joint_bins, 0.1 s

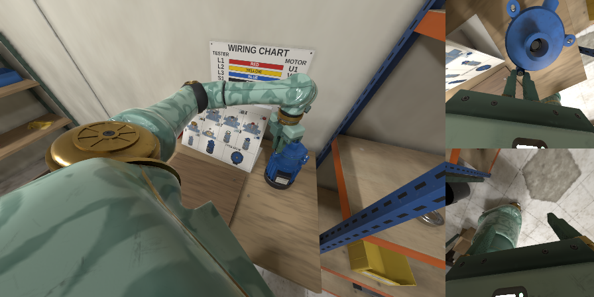R joints -10 43 -19 127 69 -114 81, 258 -288 -13, 0 -1 -100, -12 -99 1, 110. L joints 79 49 -70 101 122 -122 78, 482 261 213, 0 0 -100, -24 -97 0, 14. Torso joints 361. Base. Head 55 46. Camera 104 66 598, 40 57 -72, 82 -57 0

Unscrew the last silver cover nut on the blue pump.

128 128 128 128 128 128 128 255 124 126 133 127 129 122 88 56 128 128 128 128 128 128
